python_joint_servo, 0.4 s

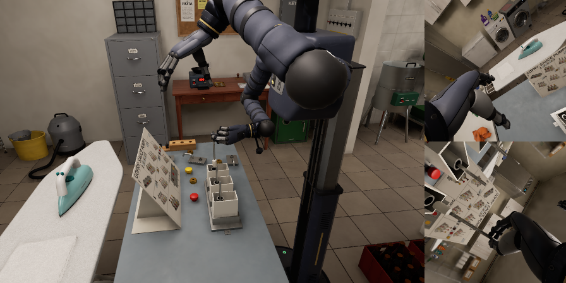R joints 11 38 -92 126 -77 -90 5, 336 -131 284, 81 -58 -8, 58 81 0, 3, tips 15 36 124, 24 55 125, 7 54 125, -9 40 59, -20 38 56. L joints 111 60 -73 126 85 -97 64, 442 218 611, 0 0 -100, -100 0 0, 96, tips 15 12 123, 21 -106 124, 4 -106 125, -13 -107 122, -28 -104 102. Torso joints 934. Base. Camera 450 927 807, -9 -88 -46, -99 11 -2
right.servo_j([0.191, 0.662, -1.606, 2.198, -1.341, -1.564, 0.084])
right.gripper.move(0.003)
right.move_thumb(0.015, 0.036, 0.124)
right.move_index(0.024, 0.055, 0.125)
right.move_middle(0.007, 0.054, 0.125)
right.move_ring(-0.009, 0.040, 0.059)
right.move_little(-0.020, 0.038, 0.056)
left.servo_j([1.939, 1.048, -1.276, 2.191, 1.489, -1.694, 1.118])
left.gripper.move(0.096)
left.move_thumb(0.015, 0.012, 0.123)
left.move_index(0.021, -0.106, 0.124)
left.move_middle(0.004, -0.106, 0.125)
left.move_ring(-0.013, -0.107, 0.122)
left.move_little(-0.028, -0.104, 0.102)
torso.move(0.934)
base.move(0.000, 0.000, 0.000)

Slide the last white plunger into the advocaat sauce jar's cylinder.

right.servo_j([0.191, 0.665, -1.601, 2.193, -1.333, -1.559, 0.096])
right.gripper.move(0.000)
right.move_thumb(0.016, 0.050, 0.120)
right.move_index(0.023, 0.049, 0.123)
right.move_middle(0.006, 0.048, 0.122)
right.move_ring(-0.010, 0.040, 0.058)
right.move_little(-0.019, 0.038, 0.056)
left.servo_j([1.939, 1.045, -1.276, 2.191, 1.489, -1.695, 1.120])
